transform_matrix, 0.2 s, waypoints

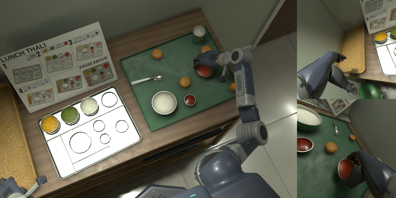R 435 -576 36, 0 0 -100, 93 37 0, 65, tips 15 8 124, 21 89 126, 4 89 126, -12 84 121, -28 86 109. L 469 308 200, 0 0 -100, -97 -24 0, 96, tips 15 12 123, 21 -106 124, 4 -106 125, -13 -107 122, -28 -104 102. Base. Camera 121 19 1369, 26 -22 -94, -64 -77 0
right matrix: -0.372 0.928 0.001 0.435 0.928 0.372 -0.002 -0.576 -0.002 0.000 -1.000 0.036; gripper: 0.065; thumb: 0.015 0.008 0.124; index: 0.021 0.089 0.126; middle: 0.004 0.089 0.126; ring: -0.012 0.084 0.121; little: -0.028 0.086 0.109
left matrix: 0.237 -0.971 0.001 0.469 -0.971 -0.237 0.002 0.308 -0.002 -0.001 -1.000 0.200; gripper: 0.096; thumb: 0.015 0.012 0.123; index: 0.021 -0.106 0.124; middle: 0.004 -0.106 0.125; ring: -0.013 -0.107 0.122; little: -0.028 -0.104 0.102
base: 0.000 0.000 0.000

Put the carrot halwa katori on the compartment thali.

right matrix: -0.372 0.928 0.001 0.435 0.928 0.372 -0.002 -0.576 -0.002 0.000 -1.000 0.038; gripper: 0.050; thumb: 0.016 0.022 0.123; index: 0.021 0.081 0.126; middle: 0.004 0.082 0.125; ring: -0.012 0.082 0.121; little: -0.028 0.085 0.109
left matrix: 0.237 -0.971 0.000 0.469 -0.971 -0.237 0.001 0.308 -0.001 -0.001 -1.000 0.200
